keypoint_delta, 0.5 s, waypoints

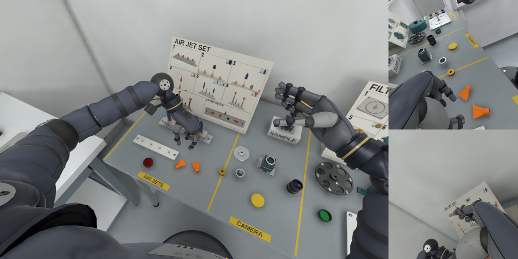R 186 276 269, -94 3 35, 35 6 94, 96, tips 15 -12 123, 21 106 124, 4 106 125, -13 107 122, -28 104 102. L -35 552 333, -14 96 -25, -93 -4 37, 15, tips 15 -26 124, 15 -68 125, 6 -43 74, -10 -40 66, -22 -39 59. Base. Head 16 54. Camera 1501, 0 81 59, 100 0 0

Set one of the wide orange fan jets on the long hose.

R500500500 L491531463475489497454487481t500500500i499500500m500500500r500500500l500500500 B500500500
